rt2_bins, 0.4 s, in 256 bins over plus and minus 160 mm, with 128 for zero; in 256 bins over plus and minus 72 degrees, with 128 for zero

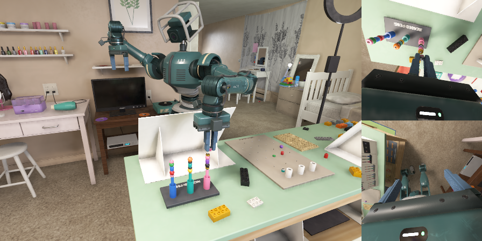R 377 -177 404, 0 0 -100, 0 -100 0, 110. L 519 499 188, 0 -1 -100, -83 56 0, 12. Base. Camera 1044 790 504, -73 -59 -35, -62 78 -1

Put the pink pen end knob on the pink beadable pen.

0 128 128 128 128 128 128 0 130 128 127 128 128 130 255 128 128 128
